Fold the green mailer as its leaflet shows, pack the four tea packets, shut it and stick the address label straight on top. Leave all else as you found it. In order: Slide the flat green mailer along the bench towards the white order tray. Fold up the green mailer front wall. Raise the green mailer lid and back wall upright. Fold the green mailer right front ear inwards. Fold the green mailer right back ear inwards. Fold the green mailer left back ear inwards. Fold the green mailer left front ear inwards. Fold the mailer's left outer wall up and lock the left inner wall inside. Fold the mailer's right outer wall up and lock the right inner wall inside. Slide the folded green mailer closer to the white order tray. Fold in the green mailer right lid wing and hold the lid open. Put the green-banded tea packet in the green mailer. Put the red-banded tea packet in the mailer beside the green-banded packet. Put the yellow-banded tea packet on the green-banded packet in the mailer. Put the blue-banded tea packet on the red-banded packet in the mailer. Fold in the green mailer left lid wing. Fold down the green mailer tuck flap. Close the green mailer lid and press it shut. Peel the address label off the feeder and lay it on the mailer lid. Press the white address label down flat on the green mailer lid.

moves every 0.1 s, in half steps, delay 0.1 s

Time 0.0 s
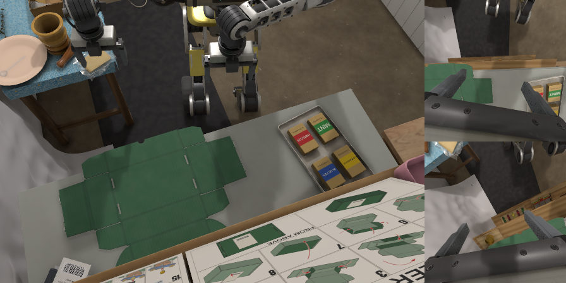C566 R420713409500600500600500507110e396673475 L511711394500600500600500507110e569668436

hold
R500494500 L500494500
R500480500e500482500 L500480500e500482500
R500464500e500464500 L500464500e500464500
R500454500e500454500 L500454500e500454500
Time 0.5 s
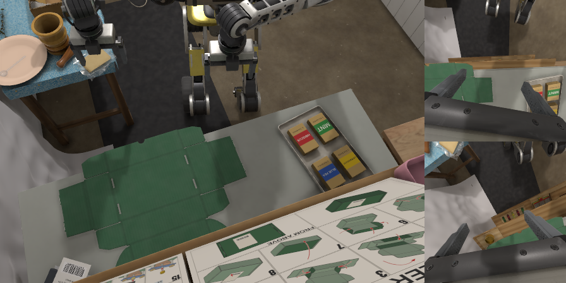C566 R420710409500600500600500507110e396672475 L511708394500600500600500507110e569667436

R500456500e500456500 L500456500e500456500
R500462500e498460501 L500464500e502458499
R500478500e498474501 L500478500e502472499
hold
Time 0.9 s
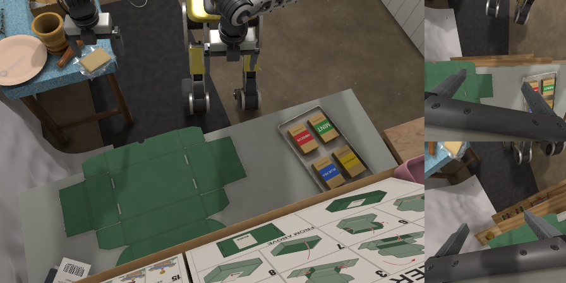C566 R420701409500600500600500507110e396662475 L511699394500600500600500507110e569657436

hold
hold
hold
hold
hold
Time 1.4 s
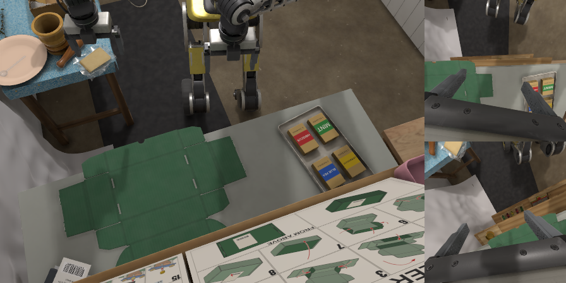C566 R420701409500600500600500507110e396661475 L511699394500600500600500507110e569656436

L499502496498502501500
L496502491495502504500
L496502484491504506500
L495502476488506509500
L491502471485510510500
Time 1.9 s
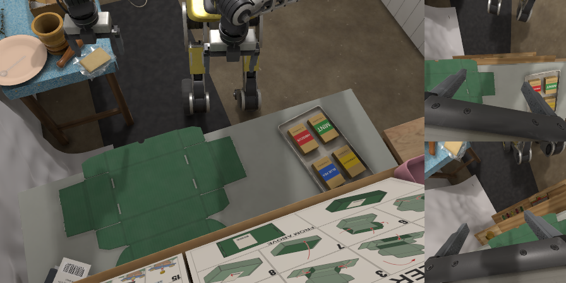C566 R420701409500600500600500507110e396661475 L511699392498600497600502505110e570656436

L488500464479512513500
L486496460476514516500
L484492455472516517500
L482488449466520518500
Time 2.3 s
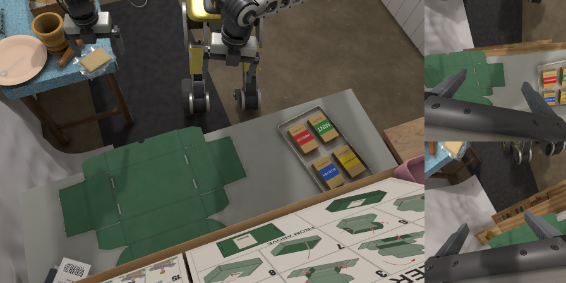C566 R420701409500600500600500507110e396661475 L508699384486597481599513494110e575658435

L481482447462522519500e534516493
L479472446459524521500e536520492
L479462446454526520500
L478450449450528520500
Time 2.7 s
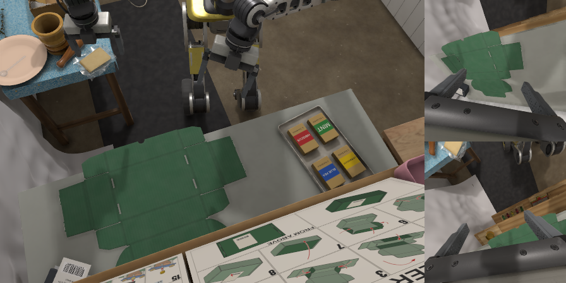C566 R420701408500600500600500507110e396661475 L504694372468585459594522473110e582661434

L477438453443530520500
L479428459437532521500
L483414468431532516500
L488402481425534512500
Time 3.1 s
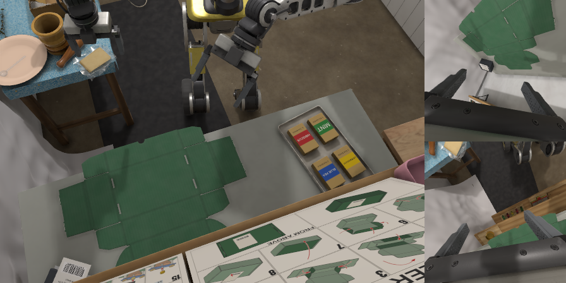C566 R420701409500600500600500507110e396661475 L500683363449561440583518447110e588664434

L494394496418534509500
L499392513410534506500
L502396533406534496500
L503408551404532491500
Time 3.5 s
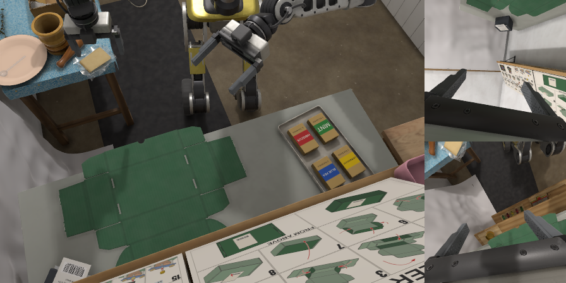C566 R420701409500600500600500507110e396661475 L498658363427511432564476427110e600668436

L502424566404528484500
L503448578406528479500
L500470588408528474500
L500494592408528469500e531506518
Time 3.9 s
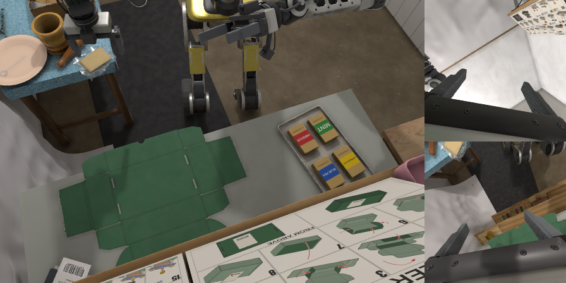C566 R420701409500600500600500507110e396661475 L499644378414481453543424452110e608671440

L501518596411528466500e529514514
L505544595414528463500
L509564593416530460500
L515582587420530454500e527508519
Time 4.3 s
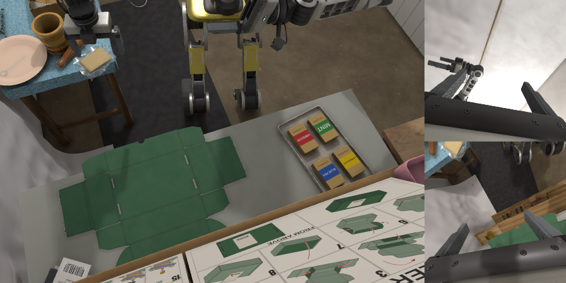C566 R420701409500600500600500507110e396661475 L499648396403483481518402498110e613673442

L526598576423530453500e527510519
L535612561427530451500e524510518
L545618549432530447500e523508519
L557620536437530445500e521506520
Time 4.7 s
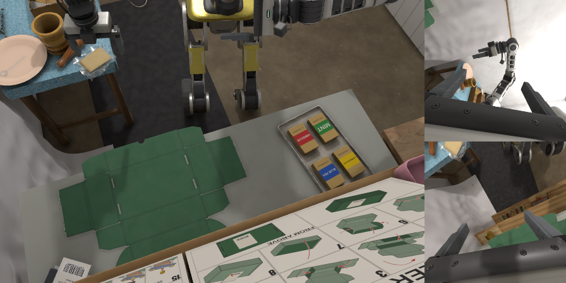C566 R420701409500600500600500507110e396661475 L504668412401514504491415552110e619675447

L569620522442528446500e521508520
L577616510448526443500e520510518
L584606499452522444500e518508519
L591594490456520444500e516506519
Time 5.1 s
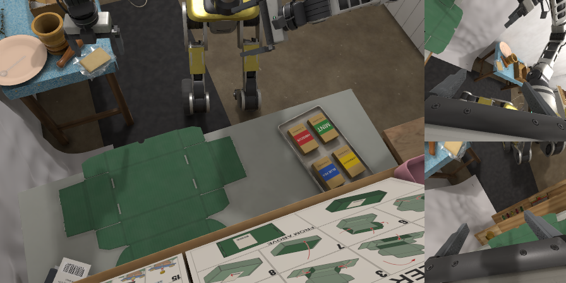C566 R420701409500600500600500507110e396661475 L518693418417555509478453585110e624677451

L595584484462518446500e516506518
L594572482466516447500e515506516
L593560480469514450500e512506515
L591548479473512453500e513506516
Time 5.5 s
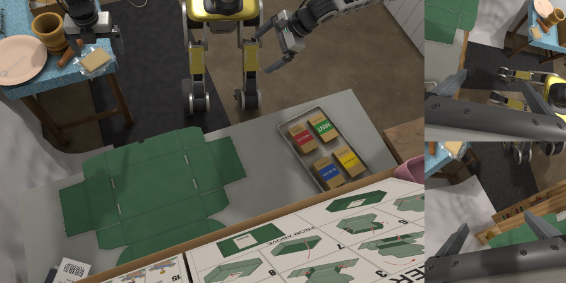C566 R420701409500600500600500507110e396661475 L538711415445584498478489597110e628679455

L588536478478508455500e509506512
L583528480482506460500
L574520481483504464500
L565514485485504467500
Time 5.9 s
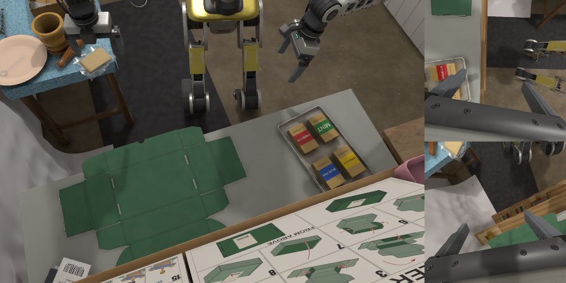C566 R420701409500600500600500507110e396661475 L559721411477596484486513598110e631680459

L556508489489502472500
L548504490491502478500e504506505
L539502491493500481500e503508503
L530502495494500485500
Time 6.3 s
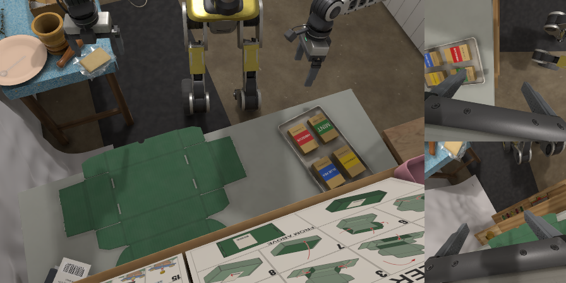C566 R420701409500600500600500507110e396661475 L570722408494597477491523597110e632681461

L518500497496500491500
L508500499498500494500
hold
L500500500
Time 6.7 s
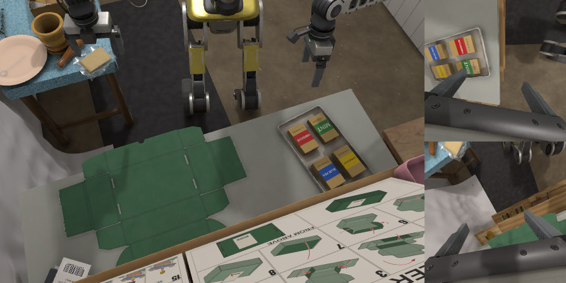C566 R420701409500600500600500507110e396661475 L574722408502596474493526596110e632682462

hold
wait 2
R499502498498502501500
R497504497497502503500
R493508494494504507500
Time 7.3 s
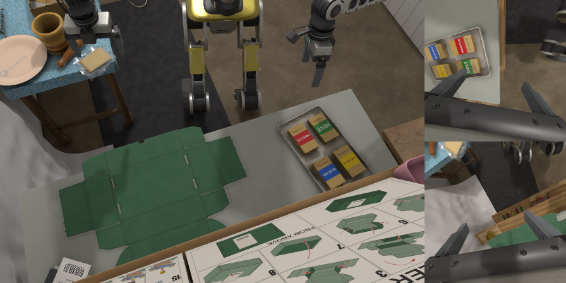C566 R420701408500600499600500507110e396661475 L574722408502597474493526596110e632681462

R489512489490508508500
R486514486487510510500
R484516481484510513500
R484516476480512514500
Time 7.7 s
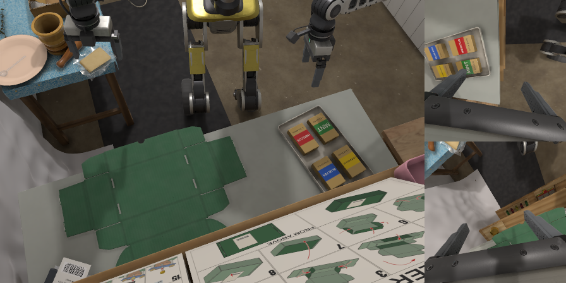C566 R418704406494600493600506502110e395662476 L574722408502597474493526596110e632681462

R485518474475512514500
R486516471471512514500
R489514468467510513500
R496508463462508513500
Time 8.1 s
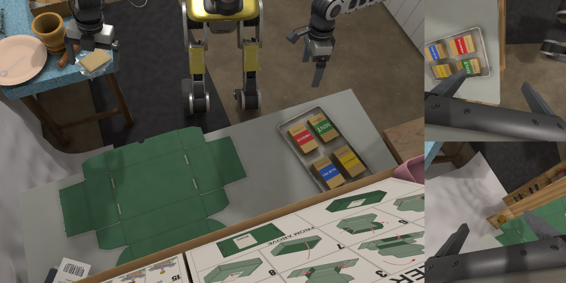C566 R415708400481595474598517489110e393665479 L574722408502597474493526596110e632681462

R503504458458504512500
R510496455452498508500
R520486451448492505500e484528515
R532476451447484502500e487526516
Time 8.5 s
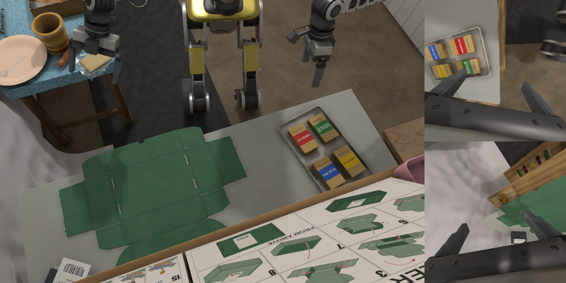C566 R415708392474582449596519482110e391669481 L574722408502597474493526596110e632681462

R549466455446478500500e486528514
R564458462444470499500e485536512
R578446469442462499500e485540512
R581428470440452506500e485546510
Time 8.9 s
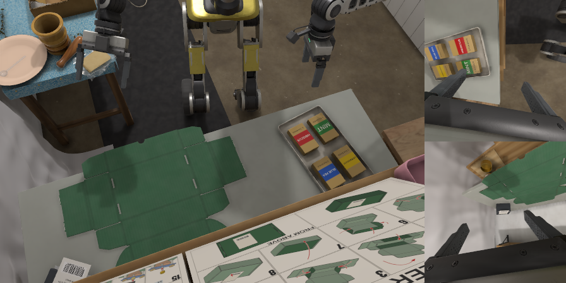C566 R427700382488551415599513494110e387677484 L574722408502597474493526596110e632681462

R570408470437446521500e485552506
R564396477432444535500e484558502
R568398493430444547500e488560492
R581408513429446554500e492558484
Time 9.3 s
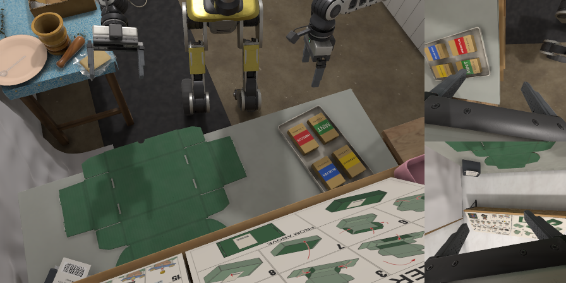C566 R442681377520508402591534522110e384688484 L574722408502597474493526596110e632681462

R594422532426448557500e493552477
R603442548424450562500e498546467
R610466560423450567500
R612492572424452569500
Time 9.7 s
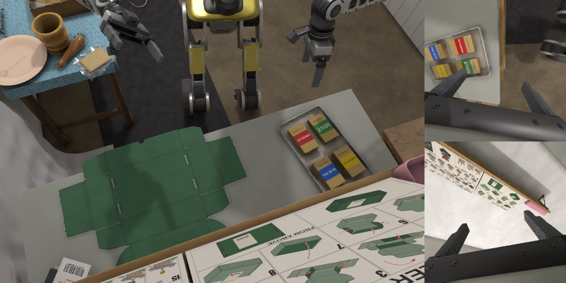C566 R462666385559476423556581518110e384698478 L574722408502597474493526596110e632682462

R610516577425452571500e507528452 Le500502500
R604540579424452573500e509516447
R601564583419450579500e512508444 Le500500500
R583588575423452578500e514500443
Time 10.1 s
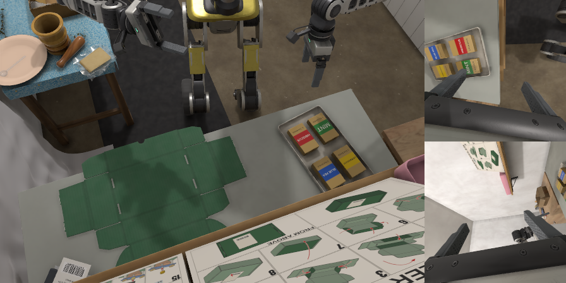C566 R482669399588480457514598485110e385702471 L574722408502597474493526596110e632682461

R558600561429456575500e514496449
R536608548433456576500e515488451
R518612534438458576500e518480454 Le500500500
R497610519443460574500e520474458
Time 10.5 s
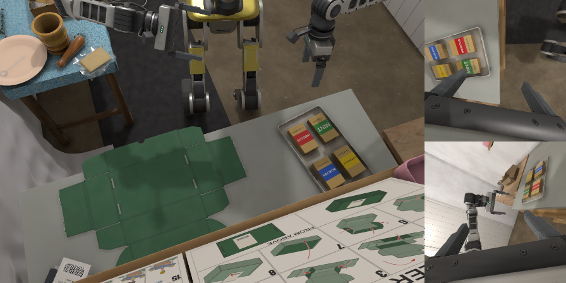C566 R496690412597521490478572434110e388702460 L574722408502597474493526596110e632681461

R478604504447462573500e519474462
R462590491453464570500e519466467
R451576480456468569500e522466468
R442562473462472567500e521464472
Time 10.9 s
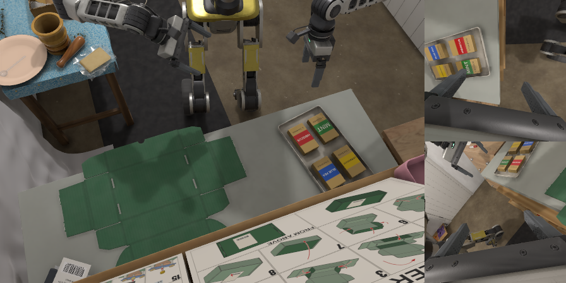C566 R492711414575566498475525406110e392696452 L574722408502597474493526596110e632682461

R439548470467476563500e519466477
R436532467472480559500e517466483
R438518469476484553500e516470485
R443508471480488547500e513474489
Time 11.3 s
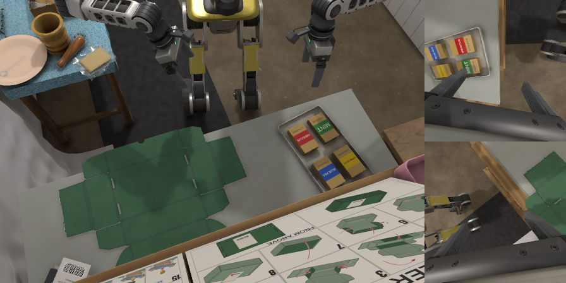C566 R478723407535593486492488401110e397687446 L574722408502597474493526596110e632681461

R449502475484492541500e512476491
R457498478488494535500e510476494
R465496482489494528500e509480496
R473496487493496520500
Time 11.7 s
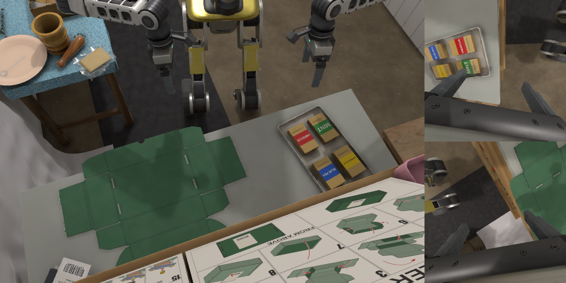C566 R467723401509597477504477403110e399683445 L574722408502597474493526596110e632682461

R484496493496498512500
R492498497
hold
hold
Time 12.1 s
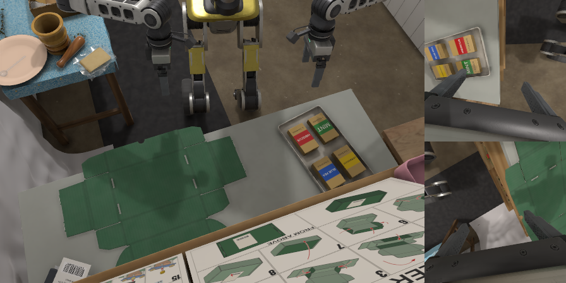C566 R464722400502597474507474404110e399682445 L574722408502597474493526596110e632682461

hold
B500500499
B500500494
B500500485
B500500473
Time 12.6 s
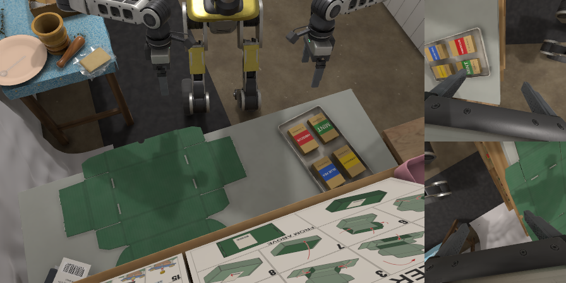C566 R464722400502597474506474404110e399682446 L574722407502597474494526596110e632682461

B500500463
R498500501 L497500499 B500500453
B500500445
B500500437
